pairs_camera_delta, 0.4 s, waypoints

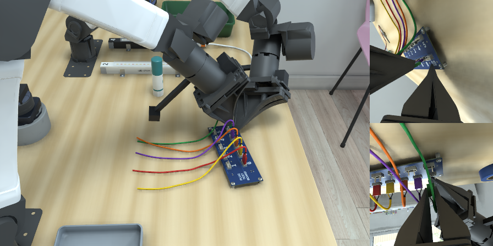R 82 -8 731, 67 46 58, -22 -63 75, 11. L 107 5 756, -16 97 -21, 52 26 81, 0. Camera 514, 1 -76 -65

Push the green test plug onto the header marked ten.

R: position x=-1 y=-2 z=+4 rotation rx=+0.3 ry=-0.1 rz=-0.5 grip=-3 | L: rotation rx=+0.0 ry=-0.3 rz=+0.0
